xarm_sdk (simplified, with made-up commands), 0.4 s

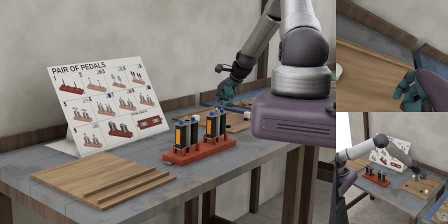R 414 -545 864, 1 0 -100, 74 -67 0, 16, tips 17 25 106, 17 69 107, 6 44 74, -10 41 66, -21 39 59. Base. Camera -82 1117 1261, 40 -89 -24, -91 -41 1
arm.set_servo_cartesian([414.3, -544.7, 863.5, 179.8, -0.4, 48.0])
arm.set_gripper_position(143)
arm.move_thumb(17.4, 25.3, 105.9)
arm.move_index(17.1, 69.2, 107.4)
arm.move_middle(6.4, 43.7, 74.3)
arm.move_ring(-9.5, 40.5, 65.5)
arm.move_little(-21.4, 38.8, 59.4)
base.move(0.0, 0.0, 0.0)

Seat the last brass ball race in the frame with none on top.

arm.set_servo_cartesian([436.0, -637.0, 834.2, 180.2, -0.2, 42.1])
arm.set_gripper_position(147)
arm.move_thumb(17.5, 25.0, 105.2)
arm.move_index(17.1, 69.1, 107.5)
arm.move_middle(6.4, 43.8, 73.7)
arm.move_ring(-9.6, 40.6, 65.6)
arm.move_little(-21.2, 38.8, 59.5)
base.move(0.0, -0.1, 0.0)
